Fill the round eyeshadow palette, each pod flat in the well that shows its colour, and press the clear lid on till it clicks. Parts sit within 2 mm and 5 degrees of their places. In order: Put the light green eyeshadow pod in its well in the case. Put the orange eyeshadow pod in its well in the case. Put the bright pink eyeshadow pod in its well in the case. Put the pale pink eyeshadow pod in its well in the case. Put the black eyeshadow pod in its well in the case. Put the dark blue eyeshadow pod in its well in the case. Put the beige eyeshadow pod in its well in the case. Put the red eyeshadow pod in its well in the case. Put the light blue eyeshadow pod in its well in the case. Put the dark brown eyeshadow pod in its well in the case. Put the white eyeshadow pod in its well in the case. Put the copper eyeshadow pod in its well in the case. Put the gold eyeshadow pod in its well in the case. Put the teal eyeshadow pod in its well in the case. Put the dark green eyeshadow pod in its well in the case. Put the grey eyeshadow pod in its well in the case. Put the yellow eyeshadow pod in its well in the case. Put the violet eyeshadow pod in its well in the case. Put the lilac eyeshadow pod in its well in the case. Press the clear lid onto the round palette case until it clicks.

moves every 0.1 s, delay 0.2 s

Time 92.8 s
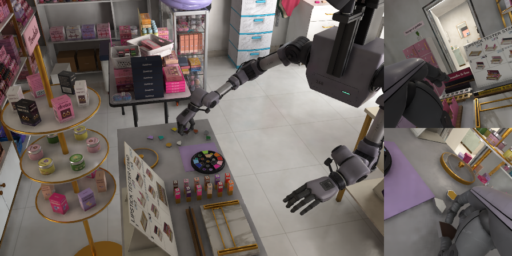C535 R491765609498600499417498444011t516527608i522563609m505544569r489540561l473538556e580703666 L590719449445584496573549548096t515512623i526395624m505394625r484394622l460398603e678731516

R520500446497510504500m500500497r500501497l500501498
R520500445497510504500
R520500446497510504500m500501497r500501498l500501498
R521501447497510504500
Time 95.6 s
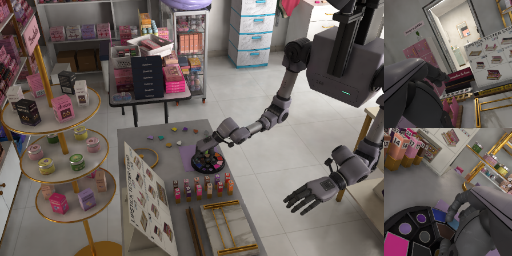C535 R510768560483598494406482472017t515524609i523569610m505543571r489540563l473538556e608733615 L590719448445584496573549548096t515512623i526395624m505394625r484394622l460398603e678731516

R477491536500512495500
R471496545500515494500
R469498549500516494500r500500501
R469499550501517494500
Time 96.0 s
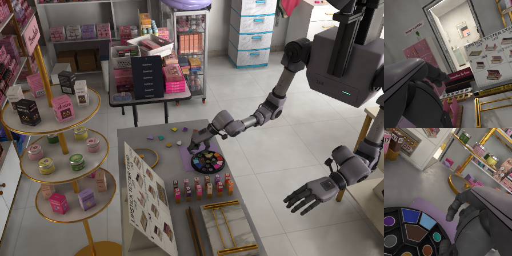C535 R501765573488599495402488486018t515524609i523569610m505544574r489540565l473537559e598731624 L590719448445584496573550548096t515512623i526395624m505394625r484394622l460398603e678731515

R470500549501517494500
R471502546501516494500
R475505541502514495500
R482508528502510497500
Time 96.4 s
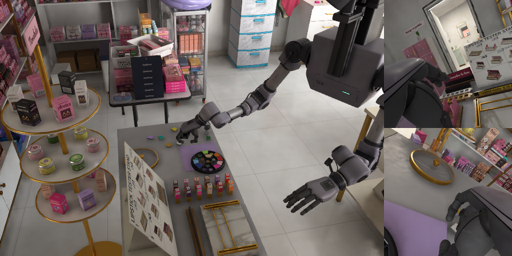C535 R489765594497600498401497511018t515524609i523569610m505544574r489540566l473537559e585724635 L590719448445584496573550548096t515512623i526395624m505394625r484394622l460398603e678731515

R491510515501505498500
R496508507501503499500
R498504503
hold
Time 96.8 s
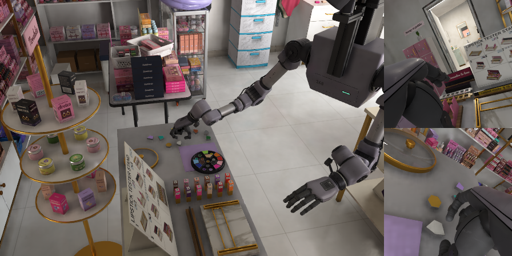C535 R483768603500600500402501521018t515524609i523569610m505544574r489540566l473537559e580721636 L590719448445584496573549548096t515512623i526395624m505394625r484394622l460398603e678731516

hold
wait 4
R500500499
hold
R500500500
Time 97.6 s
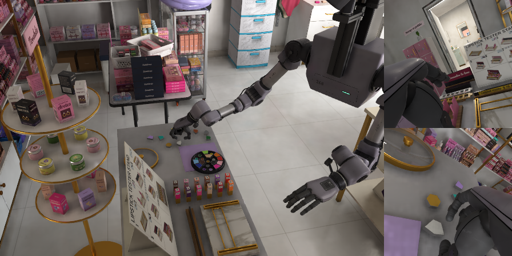C535 R483769603500600500402500521018t515524609i523569610m505544574r489540566l473537559e580721636 L590719448445584496573549548096t515512623i526395624m505394625r484394622l460398603e678731516

hold
R499501500
R495506495
R492511491500499500500
R496511492
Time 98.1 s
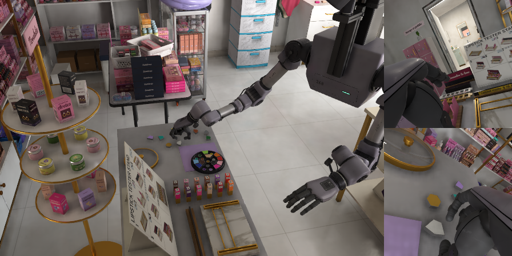C535 R483769602500600500402500521018t515524609i523569610m505544574r489540566l473537559e580722634 L590719449445584496573549548096t515512623i526395624m505394625r484394622l460398603e678731516

R502508497
R505506500
R505505500t500502500i500498500
R503504499t500505500i499495500
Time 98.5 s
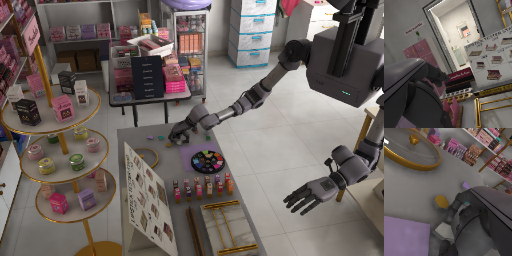C535 R482773600500600500402500520018t515524609i523569610m505544574r489540566l473537559e580723631 L590719448445584496573549548096t515512623i526395624m505394625r484394622l460398603e678731516

R501503500
Ri499495500
Rt501500500
Rt501499499i500498499r500500499
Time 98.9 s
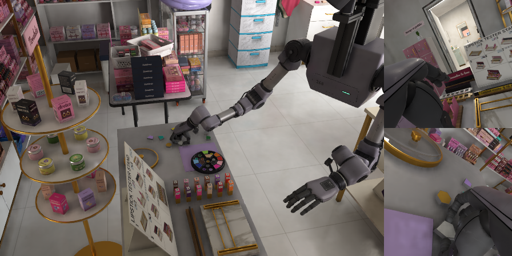C535 R483775600500600500402500520012t515527609i523565610m505544574r489540566l473537559e581723631 L590719448445584496573549548096t515512623i526395624m505394625r484394622l460398603e678731516

Rt501502498i500496498m500500497r500500497l500500498
R501498500t501504497i500496497
R502488499t500506498i499494498m500500497r500500497l500500497
R504478496500498500500m500500497r500500497
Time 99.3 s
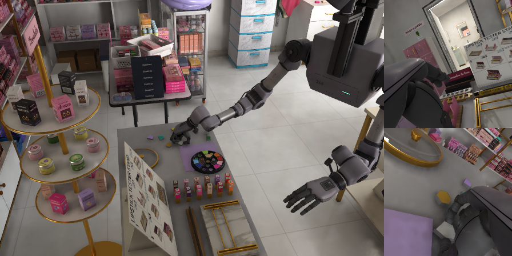C535 R483775600500600500402500520012t516527608i522563609m505544572r489540564l473537558e581723631 L590719448445584496573549548096t515512623i526395624m505394625r484394622l460398603e678731516

R515475486500494499500m500500497l500500498
R528480475501490497500t501506499m500500497r500500497l500500498
R539490466502488495500m500500497r500500497l500500498
R544497462502486494500
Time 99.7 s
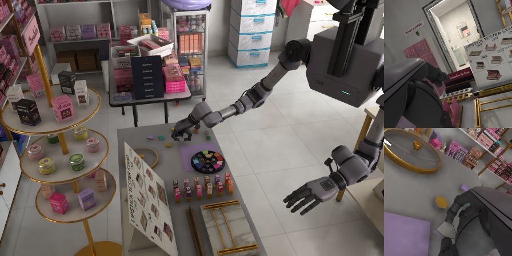C535 R488766596501600501401501515011t515527608i522562609m505544569r489540561l473537556e584724633 L590719449445584496573550548096t515512623i526395624m505394625r484394622l460398603e678731516

R546499460501484493500m500500497r500501497l500501498
R547500459501484493500
R545502461501485494500
R542503463501486494500i500494497m500501498r500501499l500501498
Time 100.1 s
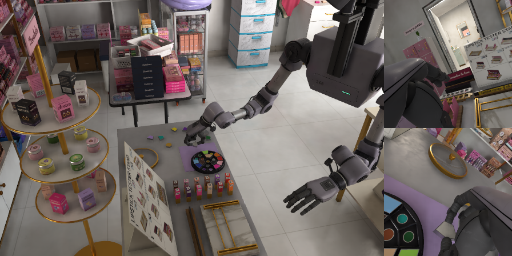C535 R507764580508600504401509494010t515528608i522563610m505544565r488540558l473538553e595730624 L590719448446584496573549548096t515512623i526395624m505394625r484394622l460398603e678731516

R531506473500489495500
R519507483500493496500
R509505492500497498500r500502499l500501499
R503503497
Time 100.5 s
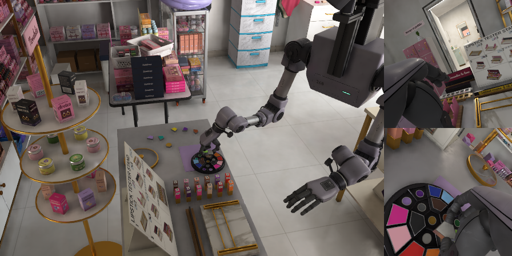C535 R523766567515599508404516475011t515528608i522562609m505545563r488542556l472539551e605733613 L590719448446584496573549548096t515512623i526395624m505394625r484394622l460398603e678731516

R501502499
hold
hold
R500506501499498499500
